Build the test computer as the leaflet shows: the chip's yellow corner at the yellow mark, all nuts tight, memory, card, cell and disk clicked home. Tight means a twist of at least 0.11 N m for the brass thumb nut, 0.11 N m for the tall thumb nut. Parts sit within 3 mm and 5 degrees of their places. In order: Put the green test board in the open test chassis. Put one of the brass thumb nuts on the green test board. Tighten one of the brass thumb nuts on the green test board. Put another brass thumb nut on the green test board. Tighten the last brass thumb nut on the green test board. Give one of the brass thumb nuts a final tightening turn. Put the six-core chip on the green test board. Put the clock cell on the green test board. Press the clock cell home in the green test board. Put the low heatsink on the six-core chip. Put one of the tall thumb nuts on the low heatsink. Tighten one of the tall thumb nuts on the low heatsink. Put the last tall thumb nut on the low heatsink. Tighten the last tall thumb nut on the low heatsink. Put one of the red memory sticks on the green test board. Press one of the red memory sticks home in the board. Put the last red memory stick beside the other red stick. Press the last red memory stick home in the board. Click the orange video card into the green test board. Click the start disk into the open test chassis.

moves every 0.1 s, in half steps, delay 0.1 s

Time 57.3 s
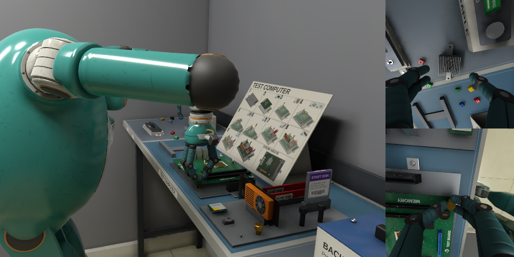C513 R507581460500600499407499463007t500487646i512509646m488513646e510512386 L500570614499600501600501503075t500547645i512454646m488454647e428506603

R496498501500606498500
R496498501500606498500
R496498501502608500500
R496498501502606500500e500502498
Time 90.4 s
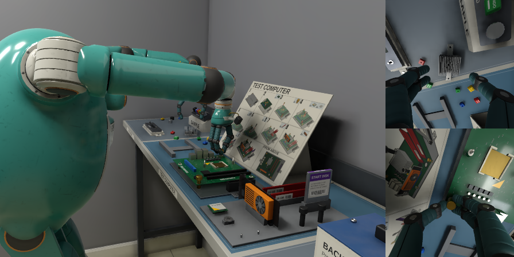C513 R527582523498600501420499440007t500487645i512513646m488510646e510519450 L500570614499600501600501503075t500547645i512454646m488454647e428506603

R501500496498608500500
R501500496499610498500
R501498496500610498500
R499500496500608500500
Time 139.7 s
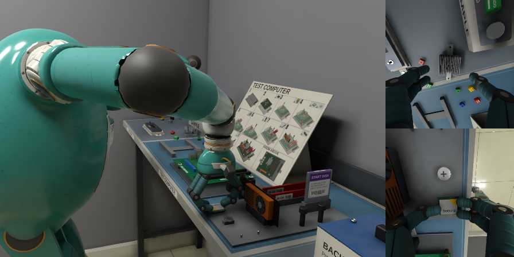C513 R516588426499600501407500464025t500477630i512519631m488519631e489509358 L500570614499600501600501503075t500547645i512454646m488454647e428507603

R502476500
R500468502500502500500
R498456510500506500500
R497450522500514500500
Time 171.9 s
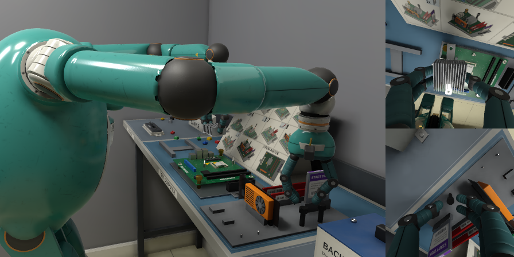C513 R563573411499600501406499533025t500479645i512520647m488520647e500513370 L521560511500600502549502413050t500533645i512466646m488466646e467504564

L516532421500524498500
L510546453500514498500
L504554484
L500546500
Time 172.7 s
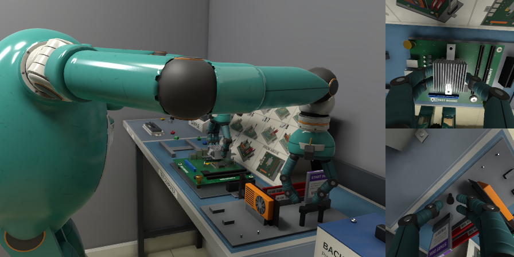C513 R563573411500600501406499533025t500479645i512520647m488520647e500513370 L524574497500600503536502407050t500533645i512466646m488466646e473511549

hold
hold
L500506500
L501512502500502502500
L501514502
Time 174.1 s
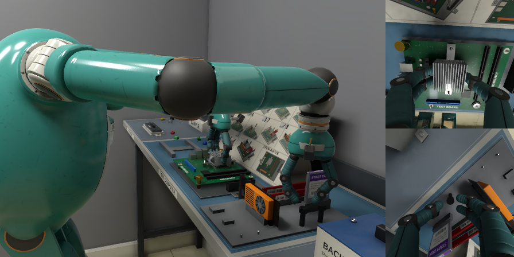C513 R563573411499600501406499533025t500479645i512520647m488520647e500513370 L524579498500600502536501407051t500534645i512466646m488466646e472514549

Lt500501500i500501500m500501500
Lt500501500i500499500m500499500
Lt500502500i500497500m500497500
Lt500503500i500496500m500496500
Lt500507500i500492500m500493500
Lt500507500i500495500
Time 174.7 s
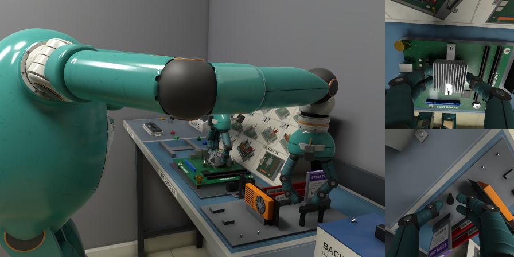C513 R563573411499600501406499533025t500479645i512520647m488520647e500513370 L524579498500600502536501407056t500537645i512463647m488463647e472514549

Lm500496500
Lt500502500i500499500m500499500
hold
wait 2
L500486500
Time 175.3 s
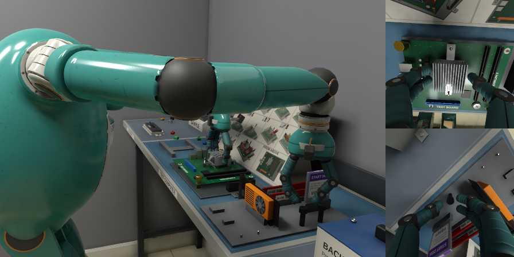C513 R563573411499600501406499533025t500479645i512520647m488520647e500513370 L524579498500600502536501407068t500543645i512458647m488458647e472514549

L500462500
L500444502
L497438503500498500500
L488442515496484499500
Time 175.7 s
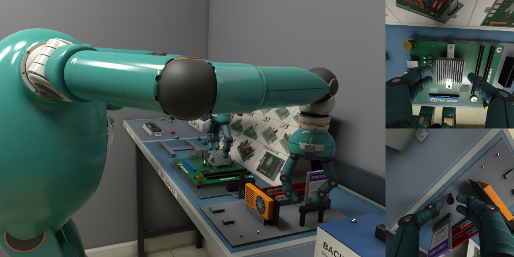C513 R563573411500600501406499533025t500479645i512520647m488520647e500513370 L524572498500600502536501407068t500543645i512458647m488458647e472510550

L472448538492466498500
L458460560488450499500
L449472572484438498500
L441482578481430501500
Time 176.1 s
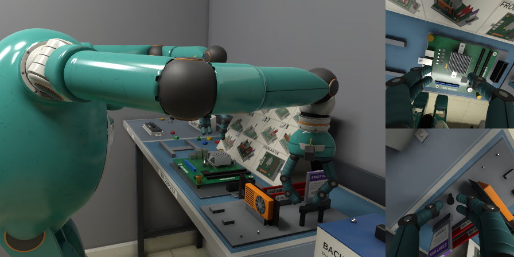C513 R563573411499600501406499533025t500479645i512520647m488520647e500513370 L518560505502600496557496418068t500543645i512458647m488458647e468505562

L438484581479428503500
L441484580478430505500e415496600
L441484580477430509500
L443486578477432511500
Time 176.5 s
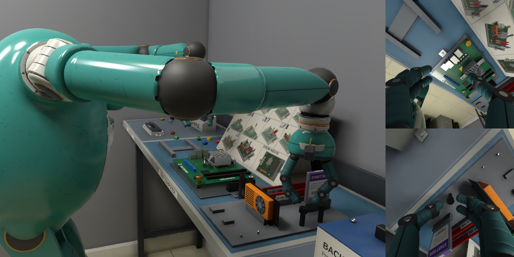C513 R563573411499600501406499533025t500479645i512520647m488520647e500513370 L505557522507598483591486460068t500543645i512458647m488458647e451505587

L444486577479434511500
L449488570481440512500
L456490559481450512500
L465492549483460510500
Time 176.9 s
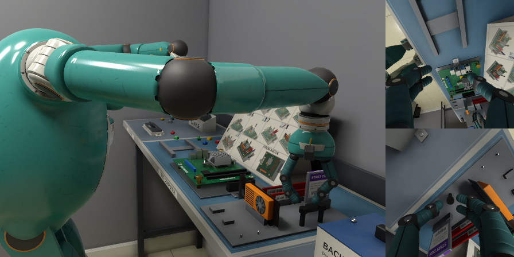C513 R563573412499600501406499533025t500479645i512520647m488520647e500513370 L493553539512595472599491511068t500543645i512458647m488458647e429504602

L474492537487470509500
L483496525492482506500
L493498511497492503500
hold
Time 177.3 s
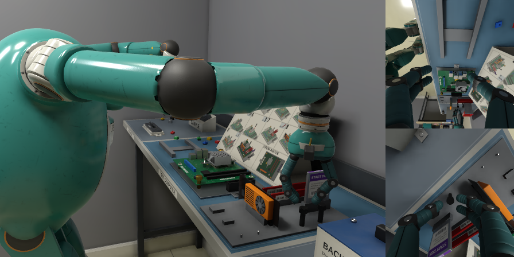C513 R563573411499600501406499533025t500479645i512520647m488520647e500513370 L486552547514593465594499535068t500543645i512458647m488458647e416503607

hold
R503516505
R504532507500500498500
R503534505
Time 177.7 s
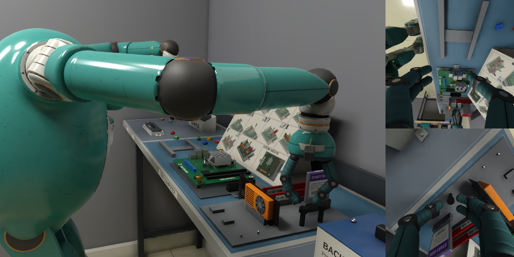C513 R563574412500600501406499533025t500479645i512520647m488520647e501513371 L486552547513593465593500536068t500543645i512458647m488458647e416502607

R501526502
R500514500
hold
hold
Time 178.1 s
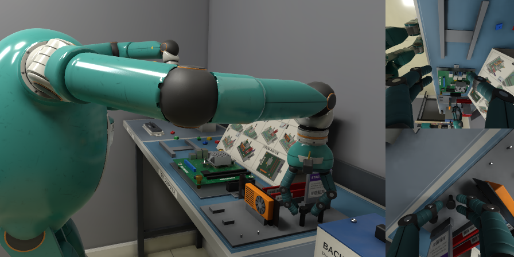C513 R564580413500600501406500533025t500479645i512520647m488520647e501516371 L486552547513593465593500535068t500543645i512458647m488458647e416502607

hold
Rt500504500i500496500m500496500
Rt500505500i500495500m500495500
Rt500505500i500495500m500495500
Rt500505500i500495500m500495500
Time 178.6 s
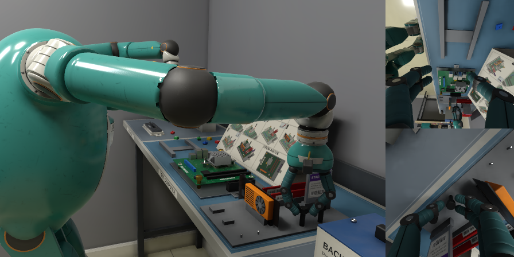C513 R564580412500600501406500533017t500482645i512517647m488517647e501516371 L486552547513593465594500535068t500543645i512458647m488458647e416502607

Rt500505500i500495500m500495500
Rt500505500i500495500m500495500
Rt500500499i500495500m500499500
Rt500503499i500498499m500497499
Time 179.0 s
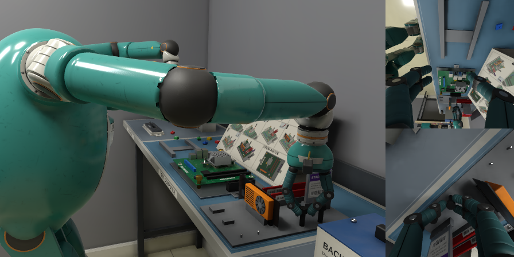C513 R564580412500600501406500533010t500486646i512512647m488513647e501516371 L486552547513593465594500535068t500543645i512458647m488458647e416502607

Rt500508496i500495497m500494497
Rt500513495i500493496m500491496
Rt500510496i500494497m500493497
Ri500494498
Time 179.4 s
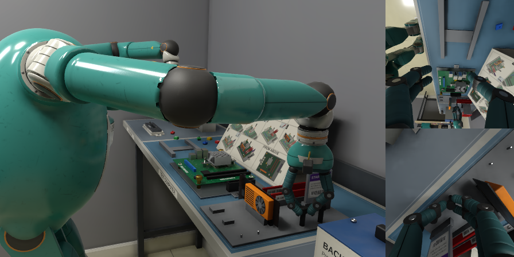C513 R564580412500600501406500533008t500487645i512511646m488512646e501516371 L486552547513593465594500535068t500543645i512458647m488458647e416502607

hold
hold
R500484500
R500464500
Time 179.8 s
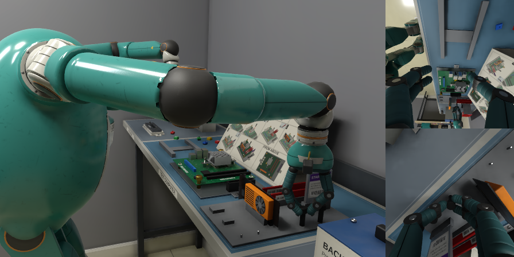C513 R563580412500600501406500533008t500487645i512512646m488512646e501516371 L486552547513593465594500535068t500543645i512458647m488458647e416502607

R500448500
R499444506500494500500
R486450521500472500500
R473462541500446500500
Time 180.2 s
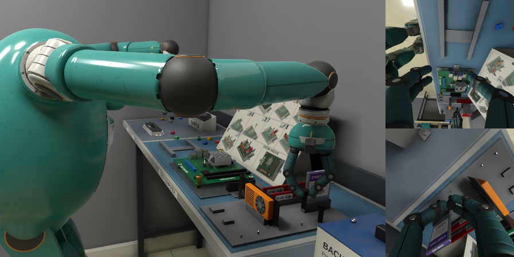C513 R563568413501600501404500529008t500487645i512512646m488512646e501512371 L486552547513593465594500535068t500543645i512458647m488458647e416502607

R466478553500428500500
R464490559500420502500
R464498559500420502500
R463498559500420500500
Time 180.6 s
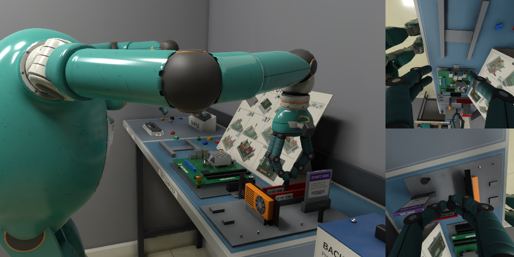C513 R555564425500600501403500474008t500487645i512512646m488512646e502510372 L486552547513593465593500535068t500543645i512458647m488458647e416502607

R463498559500420500500
R462500561500418500500
R463500559500418500500e514500520
R463500559500420500500e513500522
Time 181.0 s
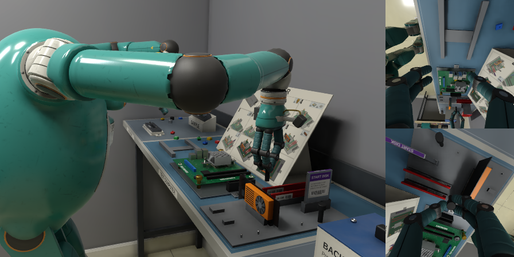C513 R547564438500600501437501422008t500487645i512512646m488512646e504511375 L486552547513593465594500535068t500543645i512458647m488458647e416502607

R463500559500420500500
R462498561502418500500
R463500559500418500500
R463500559500420500500
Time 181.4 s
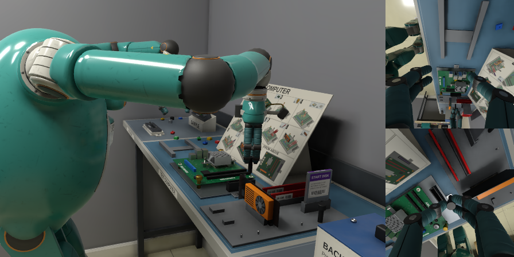C513 R538564451500600502495502400008t500487645i512512646m488512646e507512381 L486552547513593465594500535068t500543645i512458647m488458647e416502607

R463500559500420500500
R463498559500420500500
R463498559500420500500
R463500559500420500500
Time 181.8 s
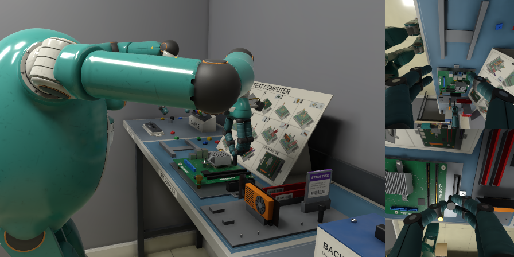C513 R530563464500600502553501415008t500487645i512512646m488512646e511514390 L486552547513593465594500535068t500543645i512458647m488458647e416502607

R460500560500418500500
R463500559500418500500
R463498559500418498500
R463498559500420498500m500492497
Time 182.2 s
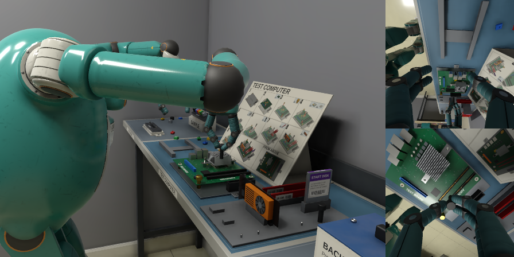C513 R521563477500600502593501463008t500487645i512512646m488512646e514515401 L486552547513593465594500535068t500543645i512458647m488458647e416502607

R463500557500424500500
R468504552500428500500
R473508543500438500500
R477514533500454500500
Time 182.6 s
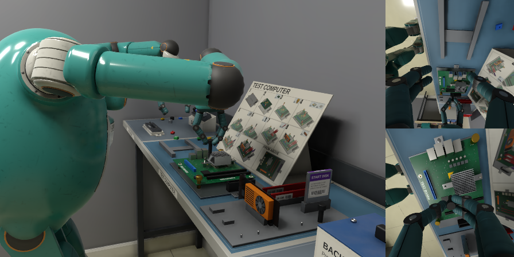C513 R514564489500600502598500519008t500487645i512511646m488512646e516516413 L486552547513593465594500535068t500543645i512458647m488458647e416502607

R487518519500474500500
R497520505
R500514498
R500506498
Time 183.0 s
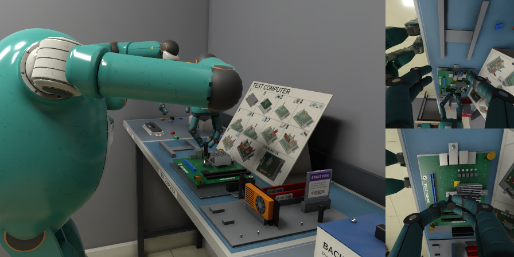C513 R511568493500600502594500535008t500487645i512511646m488512646e516518417 L486552547513593465594500535068t500543645i512458647m488458647e416502607

R500502500
hold
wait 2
R499506498498500500500
R497512497
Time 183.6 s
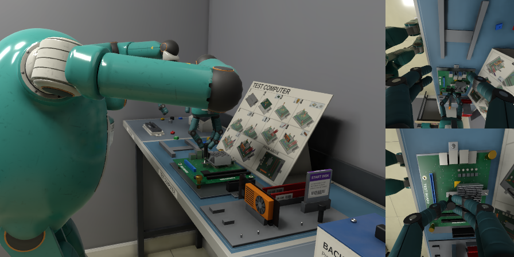C513 R511568493500600502594500535008t500487645i512511646m488512646e516518417 L486552547513593465594500535068t500543645i512458647m488458647e416502607

R496514499
R498512500
R500510500
R500508500498500500500
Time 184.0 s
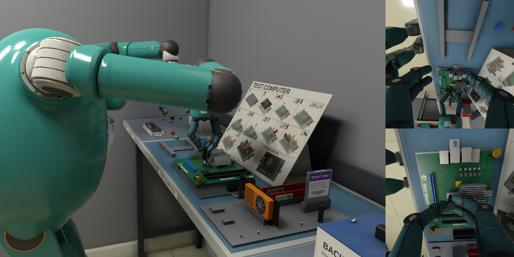C513 R511571492500600501594500535008t500487645i512511646m488512646e516520417 L486552547513593465593500535068t500543645i512458647m488458647e416502607

R500508500
R500508500500500500500
hold
Rt500510496i500493497m500491497
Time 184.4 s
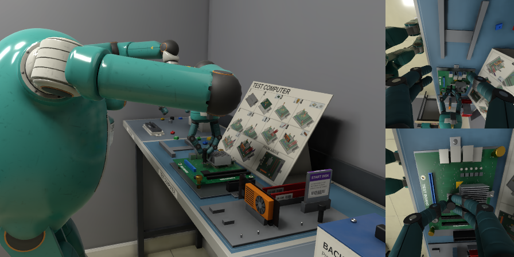C513 R511572492500600500594500535008t500487645i512511646m488512646e516520418 L486552547513593465594500535068t500543645i512458647m488458647e416502607

Rt500512495i500492496m500490496
Ri500491497
R500504500500508500500i500492497
R500504500500544500500
R500504500500582500500
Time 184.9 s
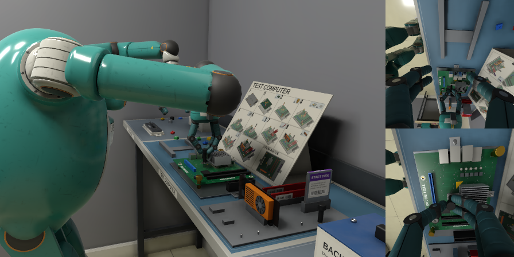C513 R511572492500600500596500529007t500487645i512511646m488512646e516521418 L486552547513593465594500535068t500543645i512458647m488458647e416502607

R500504502500600500500
R500504502500604500500
R500502500500606500500
R502504500500604498500
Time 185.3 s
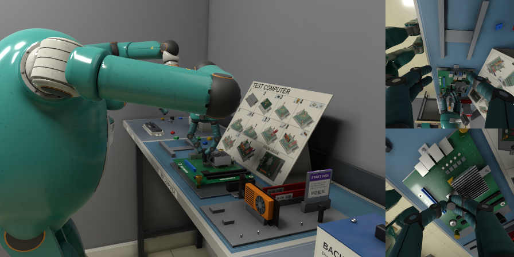C513 R511572493500600500594500465007t500487645i512511646m488512646e516522418 L486552547513593465594500535068t500543645i512458647m488458647e416502607

R502504500500604498500
R500502500502604500500
R500504500502604500500
R500504500500604500500
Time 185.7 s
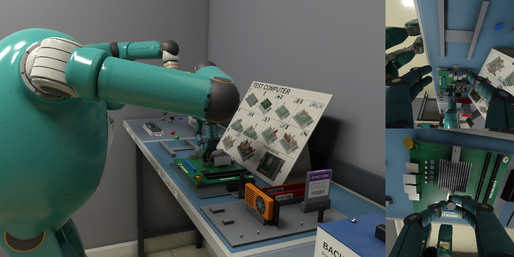C513 R511572493500600500542500409007t500487645i512511646m488512646e515524418 L486552547513593465594500535068t500543645i512458647m488458647e416502607

R500502500500604500500e502490500
R500502500500606500500
R500504498500604500500
R500502498500602498500
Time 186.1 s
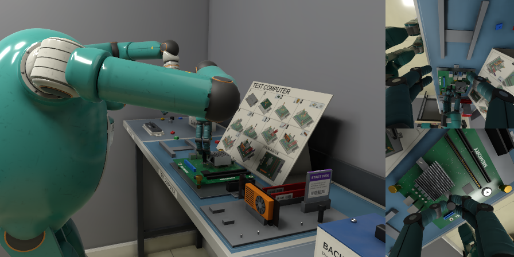C513 R512572493500600500455500411007t500487645i512511646m488512646e515524418 L486552547513593465594500535068t500543645i512458647m488458647e416502607

R500502500500602498500
R500504500502604500500
R500502498502604500500e503486495
R499502498500604500500
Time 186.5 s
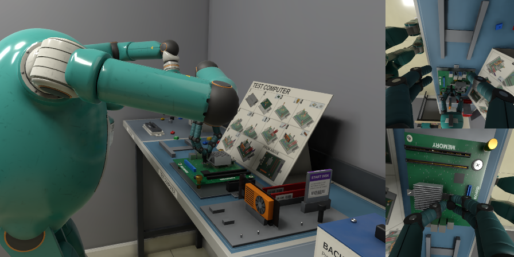C513 R512573492500600501405500468007t500487645i512511646m488512646e515525418 L486552547513593465594500535068t500543645i512458647m488458647e416503607

R498502500500604500500
R498502500500604500500t500511496m500491497e498506500
R498502500500604498500t500512495m500490496
R498502500502602499500
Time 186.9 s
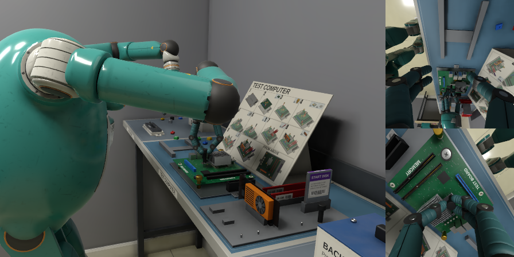C513 R512572492500600500407500536007t500487645i512511646m488512646e515525418 L486552547513593465594500535068t500543645i512458647m488458647e416502607

R498502500502602500500
R498502500500596500500
R498502500500560500500
hold
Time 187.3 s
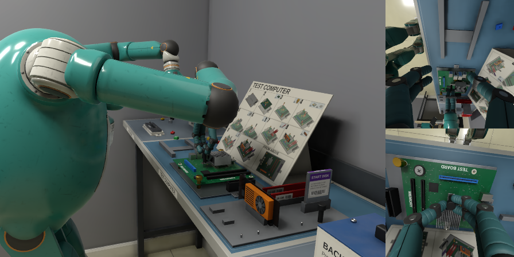C513 R512572492500600500457500590007t500487645i512511646m488512646e515527418 L486552547513593465594500535068t500543645i512458647m488458647e416502607

hold
R500502500500500500500
hold
Rt500509496i500494498m500493497
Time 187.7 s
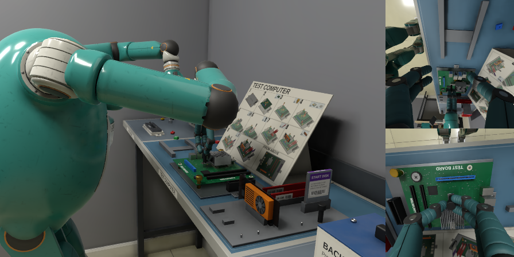C513 R512572492500600500466500594007t500487645i512511646m488512646e515527418 L486552547513593465594500535068t500543645i512458647m488458647e416502607

R500502500500494500500t500503499i500498499m500497499
R500502500500488500500t500499500i500501500m500501500
R500502500500474500500t500498500i500502500m500502500
R502502500500456500500t500497500i500503500m500504500
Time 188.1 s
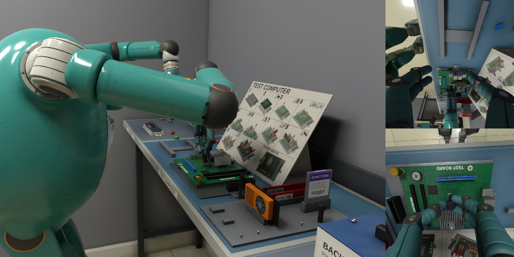C513 R511572492500600500463500593009t500486645i512512646m488512646e515527418 L486552547513593465594500535068t500543645i512458647m488458647e416502607

R502502500500430500500t500496500i500504500m500505500
R502500500498408500500
R501500502498398501500i500503500
R501500502500396502500i500503500
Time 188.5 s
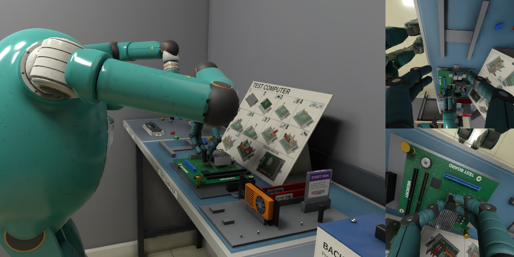C513 R512573492500600500423500563017t500482645i512515646m488517646e515526418 L486552547513593465594500535068t500543645i512458647m488458647e416502607

R501500502500396500500
R500500502500396500500t500499500
R500498502500396500500
R500500502498396500500
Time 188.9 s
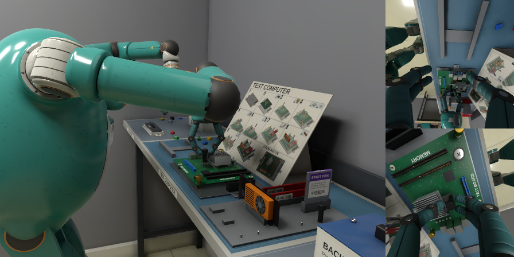C513 R512573492500600500401500489020t500481645i512518646m488518646e515523418 L486552547513593465594500535068t500543645i512458647m488458647e416502607

R500500502498396500500
R500500502500396502500
R500500500500398502500
R498500500500396500500
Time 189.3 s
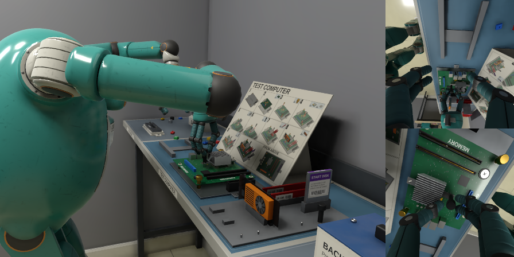C513 R512573493500600500438500421021t500480645i512518646m488518646e516521418 L486552547513593465593500535068t500543645i512458647m488458647e416502607

R498500500500396500500
R498500500498396500500
R498500501498396500500
R498500501500396502500
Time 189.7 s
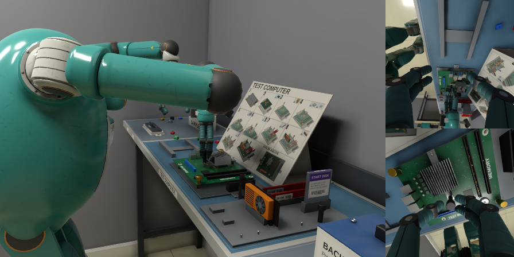C513 R511573493500600500513500401021t500480645i512518646m488518646e516519418 L486552547513593465594500535068t500543645i512458647m488458647e416502607

R498500500500398502500
R499500498500396500500
R499500498500396500500
R500500498498396500500
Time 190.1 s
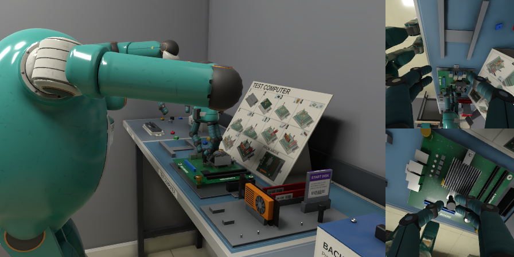C513 R511573493500600500580500439021t500480645i512518646m488518646e516517418 L486552547513593465594500535068t500543645i512458647m488458647e416502607

R500500498498396500500
R500500498500396502500
R500500498500396502500
R500500498500396500500
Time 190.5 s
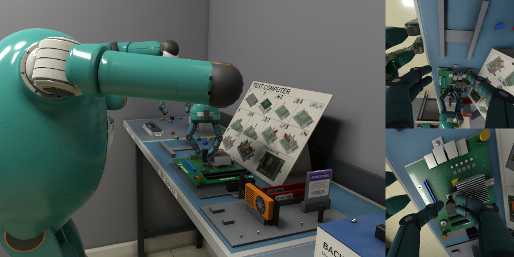C513 R511573492500600500599500514021t500480645i512518646m488518646e516516417 L486552547513593465594500535068t500543645i512458647m488458647e416502607

R500500498498396500500
R500500498498396500500
R502500499500396502500
R502500499500402502500
